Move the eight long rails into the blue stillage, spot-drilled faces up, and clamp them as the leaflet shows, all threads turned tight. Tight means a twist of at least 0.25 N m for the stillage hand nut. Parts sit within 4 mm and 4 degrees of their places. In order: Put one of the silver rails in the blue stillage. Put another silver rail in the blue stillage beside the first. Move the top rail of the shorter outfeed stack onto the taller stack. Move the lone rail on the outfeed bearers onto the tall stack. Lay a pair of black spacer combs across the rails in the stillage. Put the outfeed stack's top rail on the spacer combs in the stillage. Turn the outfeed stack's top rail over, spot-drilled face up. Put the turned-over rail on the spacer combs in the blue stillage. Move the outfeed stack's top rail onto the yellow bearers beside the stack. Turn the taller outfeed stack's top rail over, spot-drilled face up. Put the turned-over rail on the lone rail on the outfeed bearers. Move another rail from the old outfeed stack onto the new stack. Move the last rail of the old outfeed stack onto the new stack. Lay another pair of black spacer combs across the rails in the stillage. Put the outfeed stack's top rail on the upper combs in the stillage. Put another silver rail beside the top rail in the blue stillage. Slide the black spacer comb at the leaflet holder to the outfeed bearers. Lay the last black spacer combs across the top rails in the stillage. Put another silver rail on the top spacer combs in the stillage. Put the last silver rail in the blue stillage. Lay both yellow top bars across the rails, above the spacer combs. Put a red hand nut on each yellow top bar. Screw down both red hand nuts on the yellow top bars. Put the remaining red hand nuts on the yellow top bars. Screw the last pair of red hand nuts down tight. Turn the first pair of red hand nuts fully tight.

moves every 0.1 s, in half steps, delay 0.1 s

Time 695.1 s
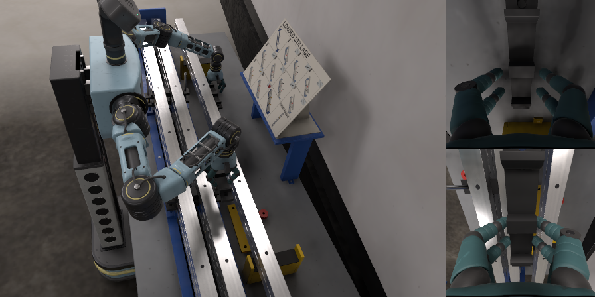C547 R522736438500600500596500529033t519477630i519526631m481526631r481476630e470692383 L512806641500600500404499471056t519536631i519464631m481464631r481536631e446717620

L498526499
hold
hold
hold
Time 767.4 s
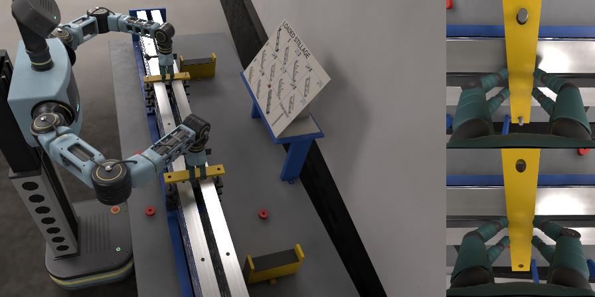C547 R500745449500600500471500596033t519476630i519525630m481525631r481475630e450688391 L456751592500600500471500596033t519525630i519476630m481476630r481525630e383700613

hold
hold
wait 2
R500506500
R500512500
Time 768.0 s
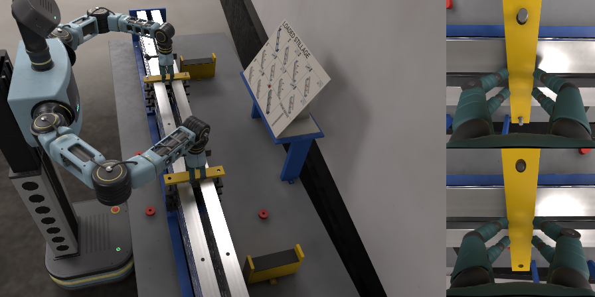C547 R500747449500600500471500596033t519476630i519525630m481525631r481475630e450688391 L456751592500600500471500596033t519525630i519476630m481476630r481525630e383700613

R500516500
R500518500
R500518500
R500518500
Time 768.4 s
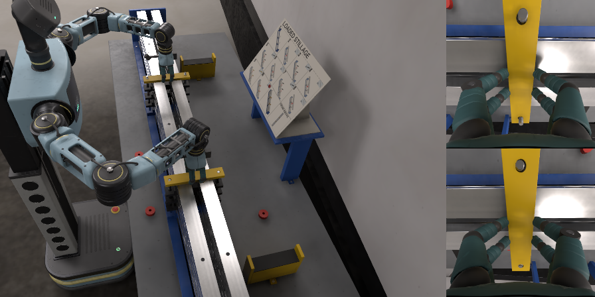C547 R500749449500600500471500596033t519476630i519525630m481525631r481475630e450689391 L456751592500600500471500596033t519525630i519476630m481476630r481525630e383700613

hold
hold
hold
hold
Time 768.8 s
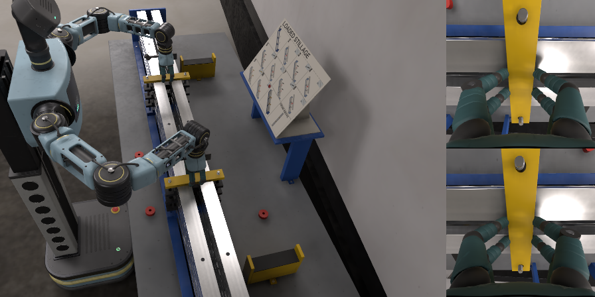C547 R500751449500600500471500596033t519476630i519525630m481525631r481475630e450690391 L456751592500600500471500596033t519525630i519476630m481476630r481525630e383700613

R500502500t500513496i500480494m500480493r500520494 L504504501t500487496i500519493m500518494r500482494
Rt500499500i500499500m500501500r500501500 Lt500499500i500499500m500499500r500499500
Rt500498500i500502500m500502500r500498500 Lt500502500i500498500m500498500r500502500
Rt500496500i500504500m500504500r500496500 Lt500504500i500496500m500496500r500504500
Rt500491500i500509500m500510500r500491500 Lt500509500i500491500m500491500r500509500
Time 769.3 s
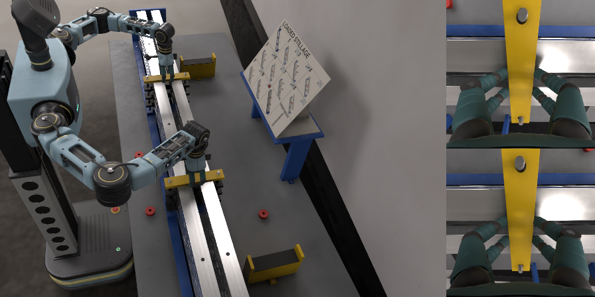C547 R500751449500600500471500596038t519473630i519527631m481527631r481473631e450690391 L457751592500600500471500596038t519528630i519474630m481473630r481527630e383700613

Rt500491500i500511500m500511500r500490500 Lt500510501i500489501m500489501r500510501
R498500499i500511500m500511500r500490500 L498504499t500509501i500488501m500489501r500510501
Ri500508500m500508500r500492500 Lt500507501i500490501m500492501r500508501
Ri500505500m500506500r500494500 Lt499505500m500494500
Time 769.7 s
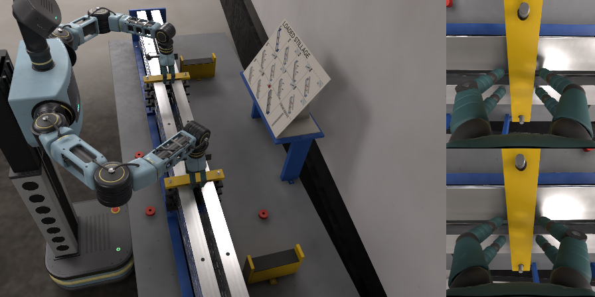C547 R500752449500600500471500596057t519464630i519538631m481537631r481464631e450690391 L457751592500600500471500596057t519537631i519464631m481464631r481536631e383700613

Ri500499500r500498500 Li500495500m500496500
R498480501t500502500i500496500m500497500r500504500 L496486499t500496500i500505500m500506500r500495500
R498442501t500508500i500487500m500487500r500513500 L495452497t500485498i500521497m500522497r500480497
R477422500t500513498i500480497m500478497r500521497 L489438474t500476495i500535491m500536491r500466491
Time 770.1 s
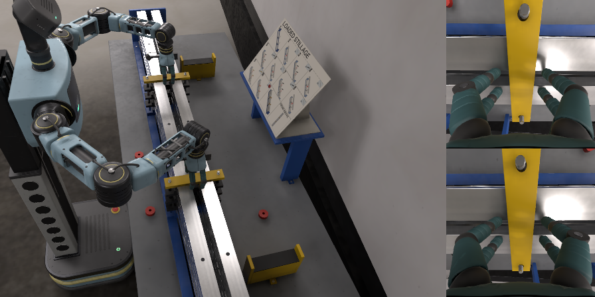C547 R500750449500600500471500596056t519465630i519538631m481539631r481462631e450689391 L457751592500600500471500596059t518538631i519463631m481463631r481536631e383700613

R439426497t500497500i500500501m500499500r500499500 L476454436t500502500i500497500m500497500r500503500
R401452495i500507501m500507501e461486459 L466486402t500510502r500515502e512496497
R375474492t500492501e450494450 L460508380
R363494493e446500449 L458518375
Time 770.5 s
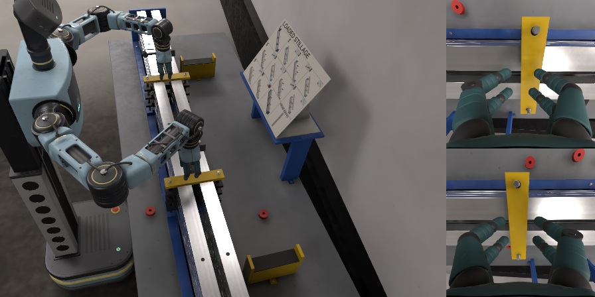C547 R490739448501600500471500596051t519465630i519533631m481533631r481467631e444686385 L454744581501600501471500596048t518534631i519470630m481470630r481530631e384699613

R359506492m500502500 L458522373
R365526494 L458524373
R376552496 L458522373
R401582495 L458522373
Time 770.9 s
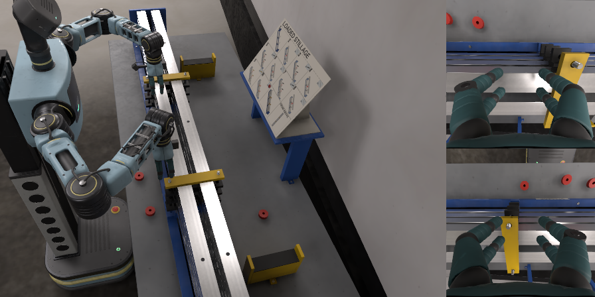C547 R468741448502600500471501596055t519464631i519536631m481536631r481464631e435688377 L447748561501600501471499596055t518536631i519465631m481465631r481536631e391702610

R431608497 L458524373
R460626499 L458526375
R481636499 L458528375e572526446
R492638500 L461540382
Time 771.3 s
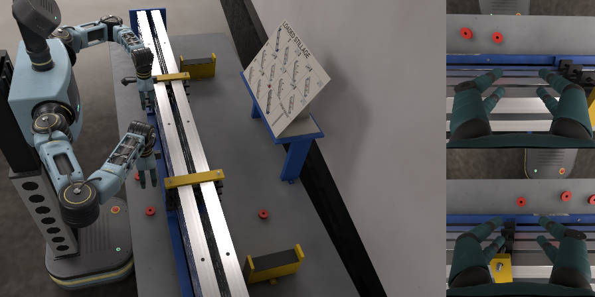C547 R458759447500600499471501596055t519464631i519536631m481536631r481464631e433693376 L440752540500600501471499596055t518536631i519465631m481465631r481536631e402707603

R496640499 L463558390
R496638499e532530526 L469582411
R496634501 L476602436
R496610501 L483618461
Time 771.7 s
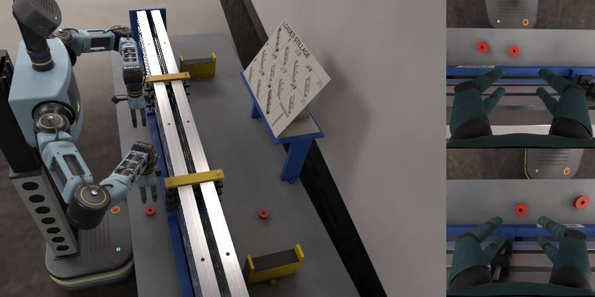C547 R457782447500600499471500596055t519464631i519536631m481536631r481464631e438699380 L435762522500600501471499596055t518536631i519465631m481465631r481536631e410714593

R498572501 L491628482
R498534501 L495630495
R498512501 L496628501
L497606503
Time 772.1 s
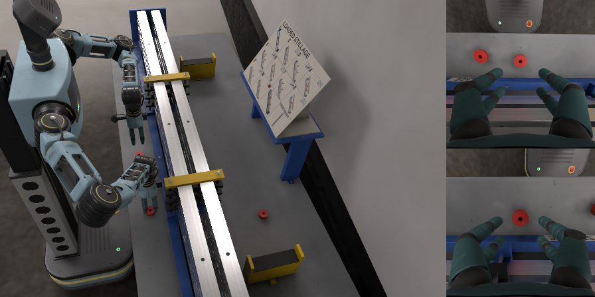C547 R457794447500600500471500596055t519464631i519536631m481536631r481464631e441701383 L434783519500600501471499596055t518536631i519464631m481465631r481536631e408722590

L497570503
L499536504
hold
hold
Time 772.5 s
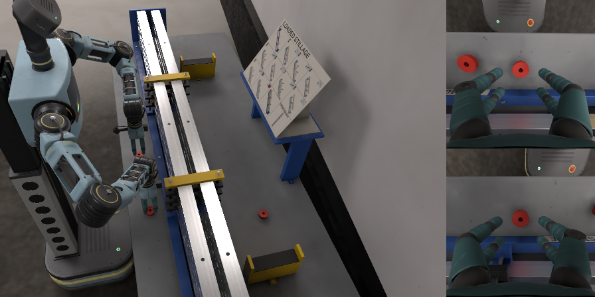C547 R457794447500600500471500596055t519464631i519536631m481536631r481464631e441702383 L433794519500600500471500596055t518536631i519464631m481465631r481536631e406726589

hold
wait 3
R496498501 L494498502
L494496502
hold
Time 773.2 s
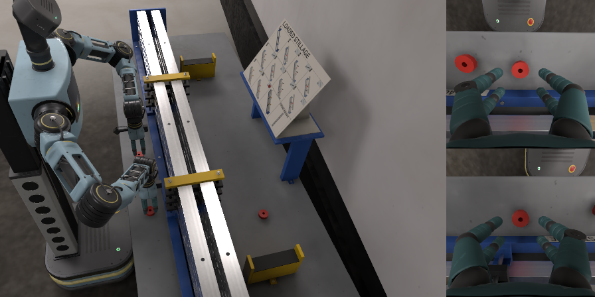C547 R457794447500600500471500596055t519464631i519536631m481536631r481464631e441702383 L433794519500600500471500596055t518536631i519464631m481465631r481536631e406726589

L496498501
R499498502
hold
hold
R498524501500502500500 L498524501
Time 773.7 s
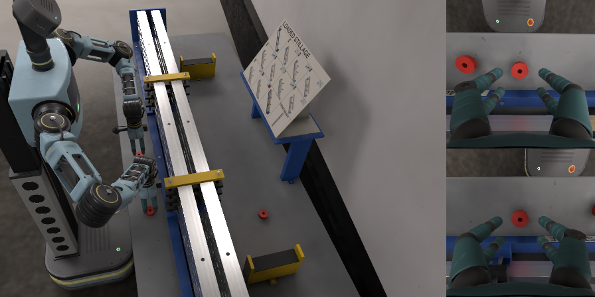C547 R457794447500600500471500596055t519464631i519536631m481536631r481464631e441702383 L433794519500600500471500596055t518536631i519464631m481465631r481536631e406726589

R500548500 L501548502
R500560500 L501562502
R500558500 L501560502e499516488
R498548501 L498550501
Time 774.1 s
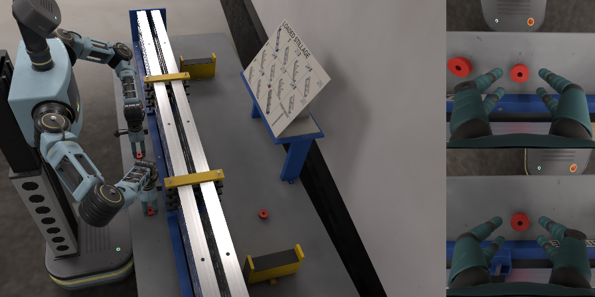C547 R457801447500600500471500596055t519464631i519536631m481536631r481464631e443705386 L433801519500600500471500596055t518536631i519464631m481465631r481536631e405729588

R498538501 L498540501
R498524501 L496526501
hold
hold
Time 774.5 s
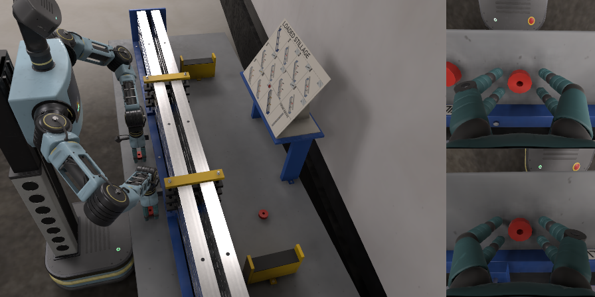C547 R457808447500600500471500596055t519464631i519536631m481536631r481464631e444707387 L433808519500600500471500596055t518536631i519464631m481465631r481536631e405730586

L498500501
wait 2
Rt500505500i500495500m500495500r500505500 Lt500495500i500505500m500505500r500495500
hold
Rt500505500i500495500m500495500r500505500 Lt500495500i500505500m500505500r500495500
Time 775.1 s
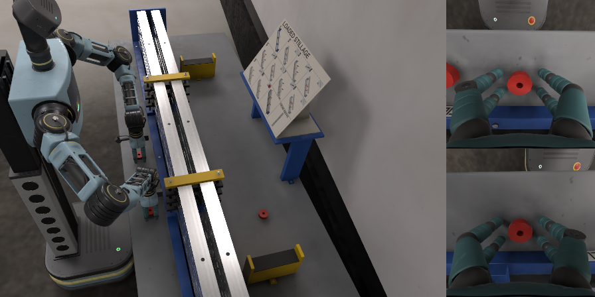C547 R457808447500600500471500596049t519468631i519533631m481533631r481467631e444707387 L433808519500600500471500596049t518532631i519467631m481468631r481533631e405730586

Rt500505500i500495500m500495500r500505500 Lt500495500i500505500m500505500r500495500
Ri500495500m500495500r500505500 Lt500495500i500505500m500505500r500495500
Rt500504500i500495500m500495500r500505500 Lt500495500i500505500m500505500r500495500
Rt500504500i500495500m500495500r500505500 Lt500495500i500504500m500505500r500495500
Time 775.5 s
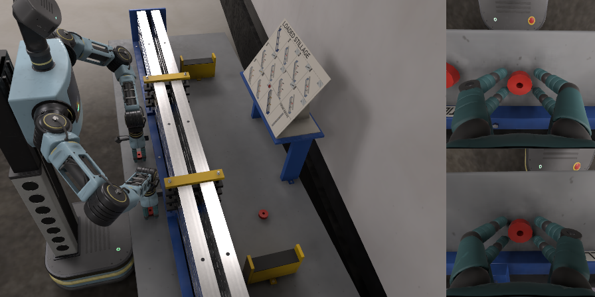C547 R457808447500600500471500596039t519473631i519528631m481528631r481472631e444707387 L433808519500600500471500596038t518527631i519473631m481473631r481528631e405730586

Rt500504500i500494500m500494500r500505500 Lt500495500i500504500m500505500r500495500
Rt500504500i500494500m500494500r500505500 Lt500495500i500504500m500505500r500495500
Rt500504500i500494500m500494500r500505500 Lt500495500i500504500m500505500r500495500
Rt500504500i500494500m500494500r500505500 Lt500495500i500504500m500504500r500495500
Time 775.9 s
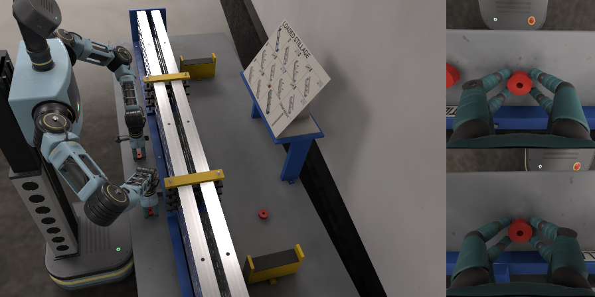C547 R457808447500600500471500596027t519478631i519521631m481521631r481478631e444707387 L433808519500600500471500596027t518520631i519477631m481479631r481522631e405730586

Rt500504500i500494500m500494500r500505500 Lt500495500i500504500m500504500r500495500
Rt500504500i500494500m500494500r500505500 Lt500495500i500504500m500504500r500495500
Rt500504500i500494499m500494499r500505500 Lt501500500i500504500m500504500r500495500
Rt499500500i500498499m500498499r500501500 Lt500501500i500499500m500499500r500495500
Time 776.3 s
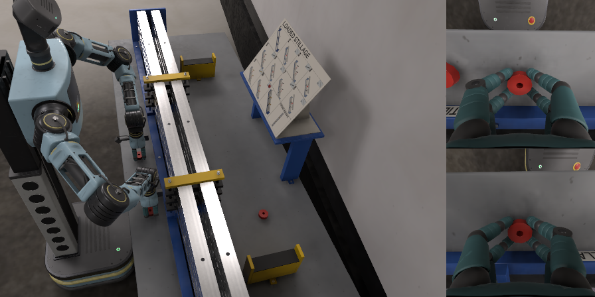C547 R457808447500600500471500596018t519482631i519516632m481516632r481482631e444707387 L433808519500600500471500596020t519516631i519481631m481482631r481516631e405730586

Rt499504498i500491496m500492496r500508497 Lr500495500
Rt500509496i500484493m500485493r500515493 Lt500495498i500505498m500505498r500496498
Rt500513495i500480491m500481491r500520491 Lt500490497i500513496m500514496r500490496
Rt500508497i500487495m500488495r500513495 Lt500490496i500516495m500516494r500488494
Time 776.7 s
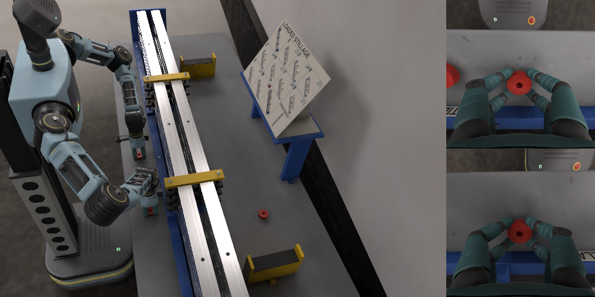C547 R457808447500600500471500596015t519483630i519514630m481514630r481484630e444707387 L433808519500600500471500596018t519515631i519481631m481483631r481514631e405730586

Rt500507498m500488496 Lm500514495r500488495
Rm500489496r500511496 Li500513496r500488495
hold
R498486501 L498484501t500491497i500513495m500513495r500488495
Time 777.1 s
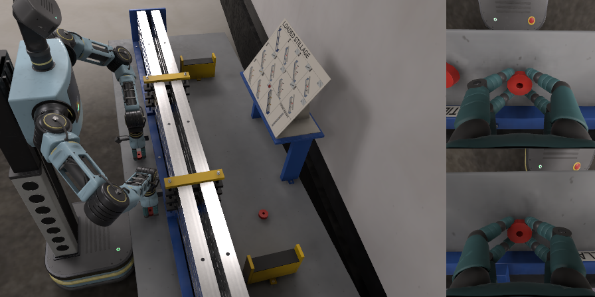C547 R457808447500600500471500596015t519483630i519514630m481514630r481484630e444707387 L433808519500600500471500596015t519514630i519483631m481484630r481513630e405730586

R498460501 L498458501m500514495
R498430499 L498426501i500514495r500488495
R498404499 L498398499t499491497
R498386499t499509497i500486494m500487495r500514495 L498380499t499489496i500516494m500516494r500486494
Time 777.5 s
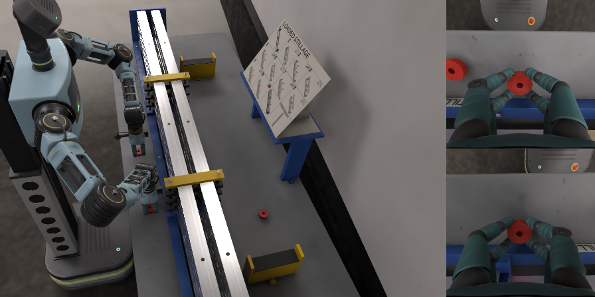C547 R457799447500600500471500596015t519483630i519514631m481514630r481484630e441704384 L433798519501600500471500596015t519514630i519484630m481485630r481512630e406727589

R498376501t499510497i500484493m500485494r500516494e472454466 L498366501t499488495i500517493m500517493r500485493
R496368501t499511496i500482492m500483493r500518493e471456471 L498360501
R496364501e472458475 L499356502
R496364501r500517493 L505358509t499489496
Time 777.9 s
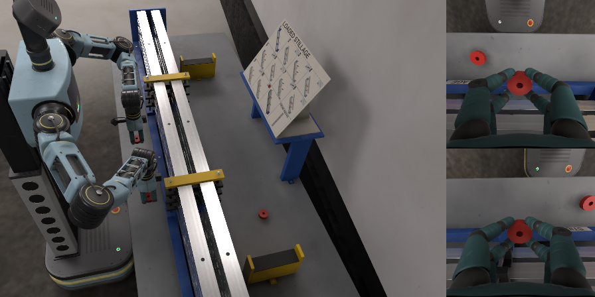C547 R457778447501600500472500596014t519483630i519514630m481514630r481484630e436696378 L433776519501600500471501596014t519514630i519484630m481485630r481511629e408719592

R498364501 L514360519
R500364500 L530376539
R508364500 L549398563
R527374499 L557424590
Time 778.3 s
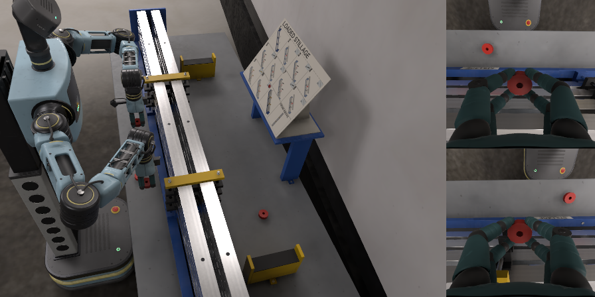C547 R458755447501600500472500596014t519483630i519514630m481513630r481484630e432692375 L438755524501600500471500596013t519514630i519484630m481485630r481511629e410710595

R556390499 L553444614
R587416498 L536460629m501518492r501487494
R612446498 L521472640e418466563
R622478497 L509478641e412466558
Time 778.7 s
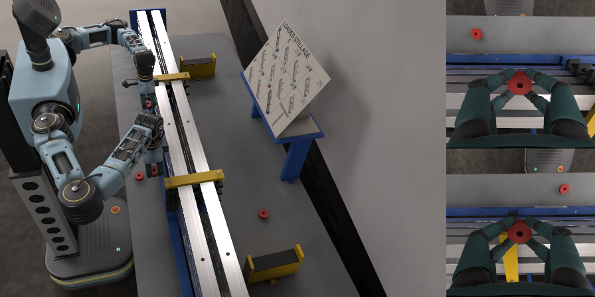C547 R470740446500600500471500596014t519483630i519514630m481513630r481484630e436688378 L445747544500600500471500596013t519514630i519485630m481485630r481511629e400704605

R621502495e549490540 L501480643
R598514495e538490533 L497480642
R563512497e525494522 L495482643
R531506498 L494482641i501515493m501517492r501488495
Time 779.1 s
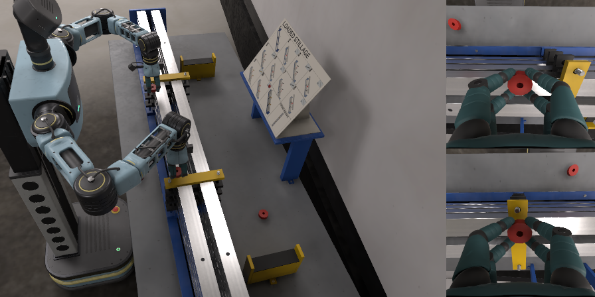C547 R487741445499600500471500596014t519483630i519514630m481513630r481484630e442687383 L446744567500600499471501596013t519514630i519485630m481485630r481511629e384699613

L495482637
L497484613
L498490573
L498496536
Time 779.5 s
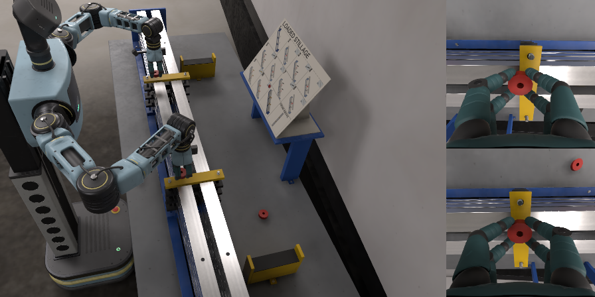C547 R489741445500600500471500596014t519483630i519514630m481513630r481484630e443687384 L445742587500600499471501596014t519514630i519485630m481485630r481512630e375697615

R499500498
R499500498 L499498502t499488495i501516494m501516493r501486494
hold
hold
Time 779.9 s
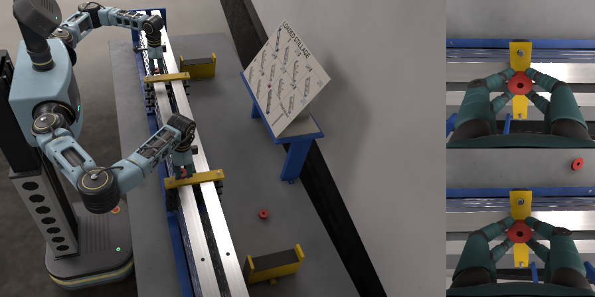C547 R489742445500600500471500596014t519483630i519514630m481513630r481484630e443687384 L446742589500600500471500596015t519514630i519483630m481485630r481513630e374697615

Li501517493m501516493r501486494
Li501518493m501516493r501486494
Li501518493m501516493r501486494
L498500499i501518493m501516493r501485494
Li501518493m501516493r501485494
Li501518493m501516493r501486494
L497500497i501518493m501516493r501485494
Li501518493m501516493r501485494
Li501518492m501516493r501485494
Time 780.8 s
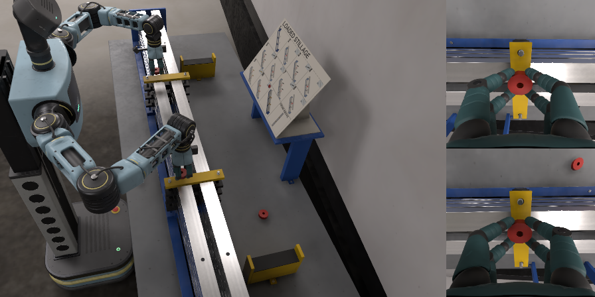C547 R489742445500600500471500596014t519483630i519514630m481513630r481484630e443687384 L445742589500600500471500596015t519514630i519483630m481485630r481513630e374697615

Li502518492m502516493r502485494
Li502518493m502516493r502485494
Li502517493m502516493r502485494
R495500497 L496498499i502517493m502516493r502485494
R479500493 L480500495i502518493m502516493r502485494
R464502489 L464500491i502518493m502516493r502485494
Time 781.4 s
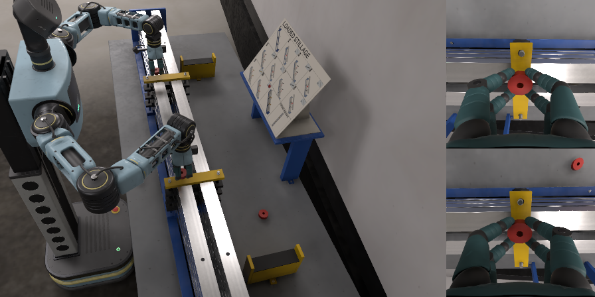C547 R488742445500600500471500596014t519483630i519514630m481513630r481484630e442687383 L445742588500600500471500596015t519514630i519483630m481485630r481513630e373697615

R450502485 L449502489i502518493m502516493r502485494
R446502484 L446502486i502518493m502516493r502485494
R455506488 L456506490i502518492m502516493r502485494
R469510492 L469508492i502518492m502516493r502485494
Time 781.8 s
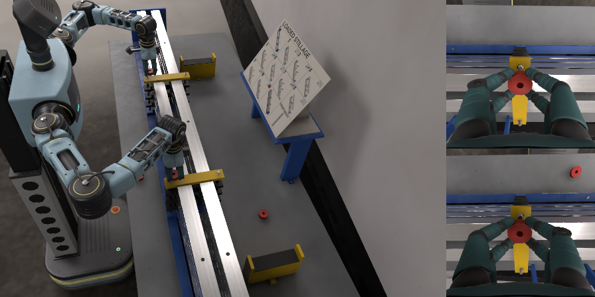C547 R480742443501600500472500596014t519483630i519514630m481513630r481484630e437688379 L437742586501600500471500596015t519514630i519483630m481485630r481513630e366695616

R484514496 L484512496i502518492m502516493r502485494
R493514498 L493514498i502518493m502516493r502485494
R498514499 L496514499t498488495i502518493m502516493r502485494
R498512499 L496512499i502518493m502516493r502485494
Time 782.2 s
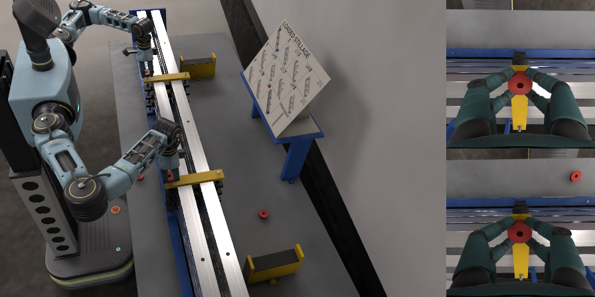C547 R479745442500600500471500596014t519483630i519514630m481513630r481484630e436689378 L435745586500600500471500596015t519514630i519483630m481485630r481513630e365695616

Li502518492m502516493r502485494
L498504501i502518492m502516493r502485494
R498500499 Li502518492m502516493r502485494
R498500499t500507498i500488496m500489496r500512495 Li502518493m502516493r502485494
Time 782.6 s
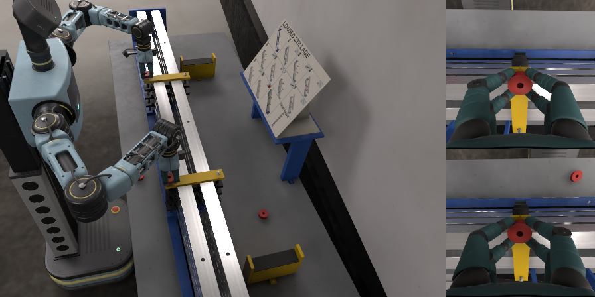C547 R479746442500600500471500596014t519483630i519514630m481514630r481484630e436689378 L435746586500600500471500596015t519514630i519483630m481485630r481513630e365696616

Li502518493m502516493r502486494
L498498499i502518493m502516493r502486494
R498500499 L498500499i502518492m502516493r502486494
R498504499i500487495 L498502499i502518492m502516493r502486494
R498504499500524500500 L498504499500522500500i502518492m502516493r502486494
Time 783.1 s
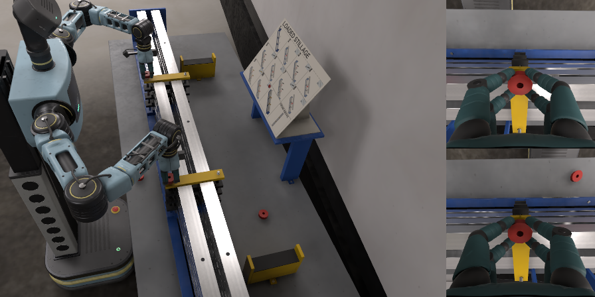C547 R479746442500600500471500596015t519483630i519515631m481514631r481484630e436689378 L435746586500600500471500596015t519514630i519483630m481485630r481513630e365696616

R498504499500568500500 L498504499500560500500i502518492m502516493r502486494
R496502499500608500500t499508497i500485493m500486494r500514494 L498502501500594500500i502518492m502516493r502486494
R496502499500632500500t499509497i500483493m500484494r500516494 L498502501500614500500i502518492m502516493r502486494
R496502499500640500500t500510496i500481492m500482492r500517492e498496499 L498500501500622500500i502518492m502516493r502486494
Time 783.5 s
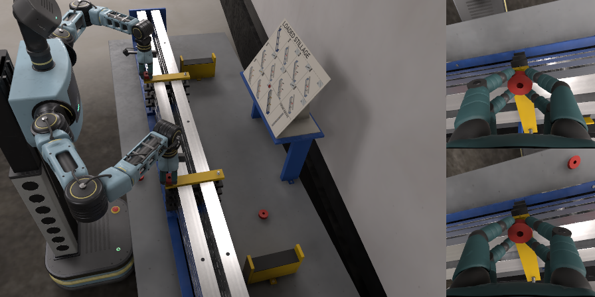C547 R479746442500600500510500600014t519483630i519514631m481514631r481484630e437690378 L435746586500600500505500600015t519514630i519483630m481485630r481513630e365696616

R496502499500644500500 L496500501500626500500i502518492m502516493r502486494
R496502499500644500500 L496500501500626500500i502518492m502516493r502486494
R496502499500644500500 L496500501500626500500i502518492m502516493r503486494
R494502500500644500500 L496500501500624500500i502518492m502516493r503486494
